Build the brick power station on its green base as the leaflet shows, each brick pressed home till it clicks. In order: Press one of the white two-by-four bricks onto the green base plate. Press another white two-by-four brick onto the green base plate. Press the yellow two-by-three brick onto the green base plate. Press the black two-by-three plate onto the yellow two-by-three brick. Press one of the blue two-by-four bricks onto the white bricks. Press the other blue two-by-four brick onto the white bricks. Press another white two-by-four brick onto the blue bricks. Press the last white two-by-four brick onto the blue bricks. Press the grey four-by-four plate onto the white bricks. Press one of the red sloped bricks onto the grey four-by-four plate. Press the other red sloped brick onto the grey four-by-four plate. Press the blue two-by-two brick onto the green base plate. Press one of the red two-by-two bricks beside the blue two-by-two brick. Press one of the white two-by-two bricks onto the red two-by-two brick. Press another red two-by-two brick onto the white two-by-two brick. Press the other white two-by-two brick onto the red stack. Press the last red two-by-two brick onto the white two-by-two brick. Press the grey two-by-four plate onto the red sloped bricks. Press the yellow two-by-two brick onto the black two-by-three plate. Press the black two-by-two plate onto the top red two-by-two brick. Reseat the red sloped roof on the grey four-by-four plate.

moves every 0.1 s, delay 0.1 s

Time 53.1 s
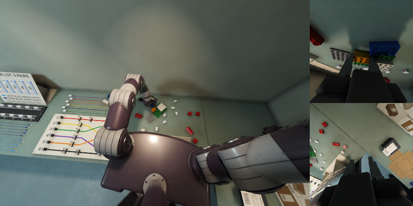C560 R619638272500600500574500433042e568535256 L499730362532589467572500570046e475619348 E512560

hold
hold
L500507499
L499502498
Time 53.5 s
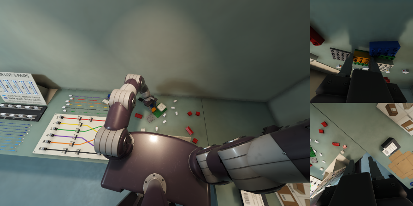C560 R619638272500600500574500433042e569535256 L499730362532589467572500570046e475619348 E512560

L500501498
hold
hold
hold
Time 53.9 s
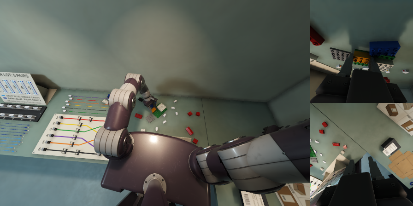C560 R619637271500600500574500433042e568535255 L499730361532589467572500570046e475618346 E512560

L499501499501500500510
L499501499501500500508
hold
hold
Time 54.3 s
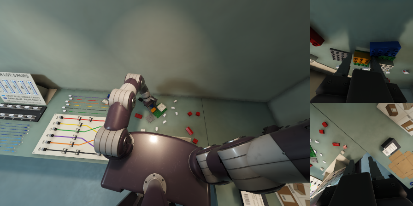C560 R619637271500600500574500433042e568535255 L499731360532589468572500570054e475618346 E512560

L500497499
L500489499
L498481500500502500500
L490481506502510502500
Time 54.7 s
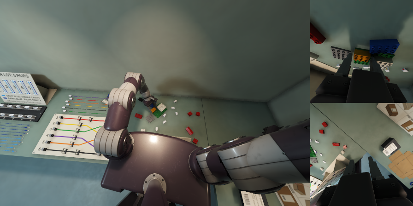C560 R619638271500600500574500433042e568535255 L499726361531589468572500569054e475614346 E512560

L481485513505520505500
L476491519508526506500
L474496522509529505500
L473499522510530504500
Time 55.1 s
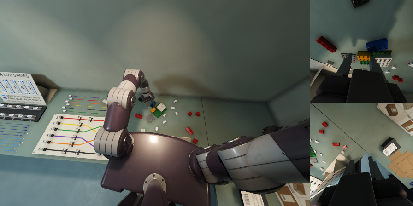C560 R619638271500600500574500433042e568535255 L490722368514594469592499539054e475611347 E512560

L473500523511530504500
L474500524511530503500
L475500524511530501500
L475501523511530500500
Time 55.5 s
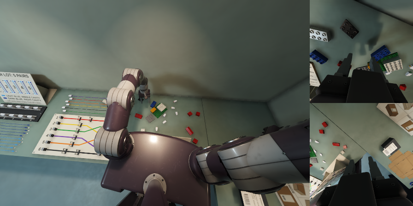C560 R619638271500600500574500433042e568535255 L480722378501598480600499500054e474610347 E512560

L476502523511529499500
L478502522510526498500
L482502518509522498500
L488503512506516498500
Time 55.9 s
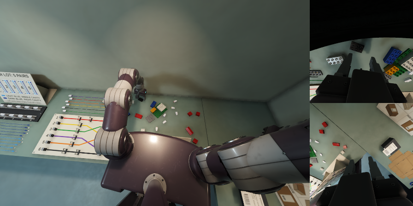C560 R619638271500600500574500433042e568535255 L471723387499600495592499460054e469610348 E512560

L493503507503509499500
L496502503502504500500
hold
hold
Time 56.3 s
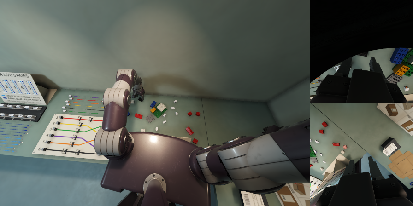C560 R619638271500600500574500433042e568535255 L468725390500600500586500449054e466612348 E512560

L500499499
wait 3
L500499499500500500508
hold
hold
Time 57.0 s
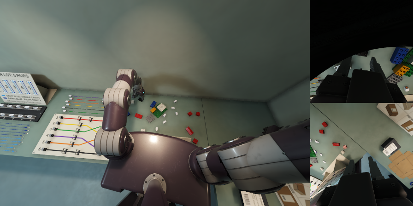C560 R619638271500600500574500433042e568535255 L468725390500600500586500449062e467611348 E512560

hold
L500504500
L500513502
L501518503
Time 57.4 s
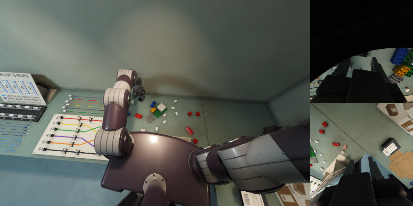C560 R619638271500600500574500433042e568535255 L468727391500600500586500449062e467615348 E512560

L501519501
L500515500
L499509499
L499504499
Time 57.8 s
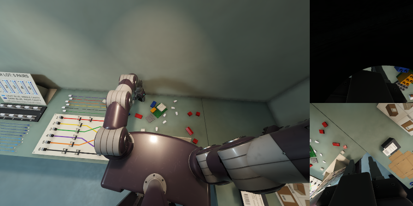C560 R619638271500600500574500433042e568535255 L468734391500600500586500449062e467622348 E512560

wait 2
L500499499
hold
L500499499500500499460
L500499499500499499460
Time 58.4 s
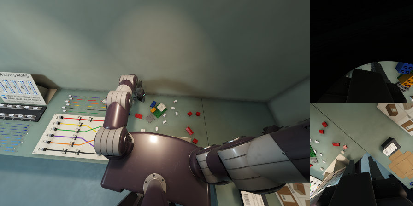C560 R619638271500600500574500433042e568535255 L468735391500600500586500449062e467622348 E512560

L499499499500500500460
L499499499500500500490
L501494499500499500490
L502486497500497500490
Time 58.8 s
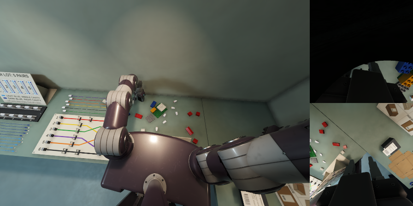C560 R619638271500600500574500433042e568535255 L468734391500600500586500449047e467621348 E512560

L507480491500491500500
L515478484500481500500
L521482478500474500500
L523487476499472500500
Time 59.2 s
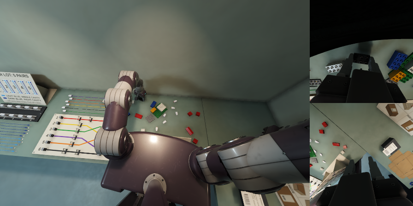C560 R619638271500600500574500433042e569535255 L472727387500600501593500463047e469612347 E512560

L523491476499472500500
L523495476499471500500
L523497475499471499500
L523497476500472499500
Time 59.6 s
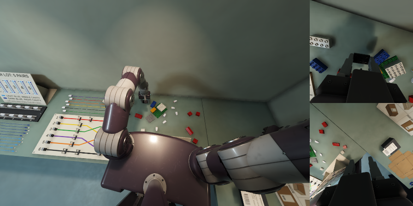C560 R619638271500600500574500433042e568535255 L484723376499600500599501511047e479603344 E512560

L523497476500472500500
L523498476500472500500
L522500478500473499500
L519502479500476499500
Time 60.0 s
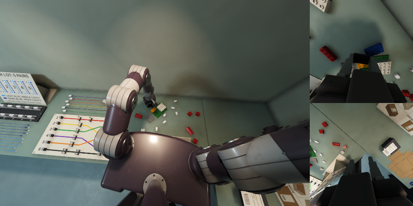C560 R619638271500600500574500433042e568535255 L494722366499600500585500552047e487600340 E512560

L514504485500482499500
L507507492499490500500
L502507496500496500500
hold
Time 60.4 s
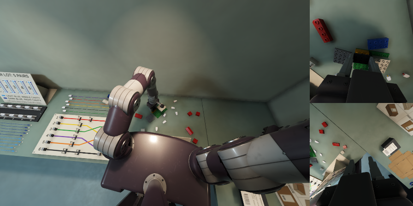C560 R619638271500600500574500433042e568535255 L499724361499600500572501570047e490601339 E512560

L499500499
hold
hold
hold
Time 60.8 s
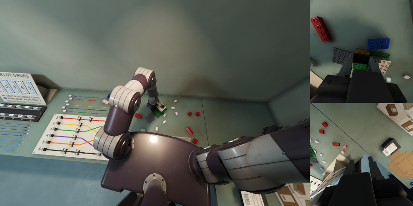C560 R619638271500600500574500433042e568535255 L499725361500600500571500570047e491602338 E512560

hold
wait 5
L499501500
L499503500
L500504499
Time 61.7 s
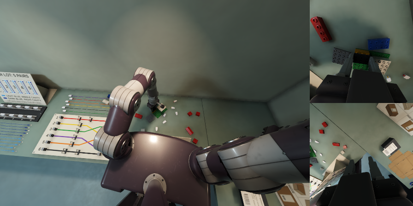C560 R619638271500600500574500433042e568535255 L499726361500600500571500570047e491603339 E512560

L500503499500501500500
L499502499
L499502499
hold
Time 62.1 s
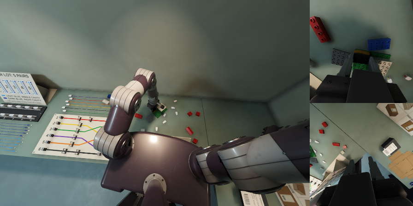C560 R619638271500600500574500433042e568535255 L499727361500600500572500570047e491604339 E512560

hold
hold
L499506499
L499510499
L499512499
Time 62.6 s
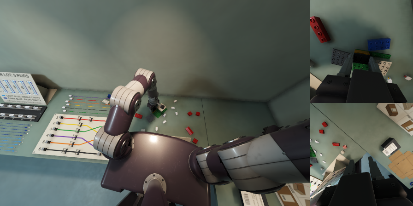C560 R619638271500600500574500433042e568535256 L499727361500600501572500570047e491604339 E512560

L499510499
hold
hold
L499505499
